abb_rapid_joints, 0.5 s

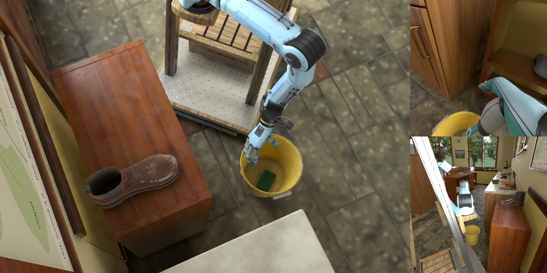R joints -69 78 -4 110 59 -45 54, 560 348 526, 24 40 -88, 85 -53 0, 96, tips 15 -13 123, 21 105 125, 4 107 125, -12 107 121, -28 104 102. Torso joints 568. Camera 1162 286 2402, -30 -9 -95, -36 93 2
MoveAbsJ [-68.8,77.6,-3.7,110.2,59.1,-45.2,53.5], vmax, fine, tool0;
g_MoveTo 96.0;
Set_thumb [15.1,-12.5,122.5];
Set_index [20.9,104.5,124.6];
Set_middle [3.5,106.8,125.0];
Set_ring [-12.3,106.6,121.5];
Set_little [-28.5,103.9,102.2];
Set_torso [568.1];

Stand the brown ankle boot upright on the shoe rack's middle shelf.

MoveAbsJ [-66.8,59.8,-6.1,123.0,70.6,-44.4,51.4], vmax, fine, tool0;
Set_thumb [15.1,-12.6,122.5];
Set_index [20.9,106.2,123.9];
Set_middle [3.6,106.2,124.9];
Set_ring [-12.2,106.6,121.4];
Set_little [-28.4,104.0,102.1];
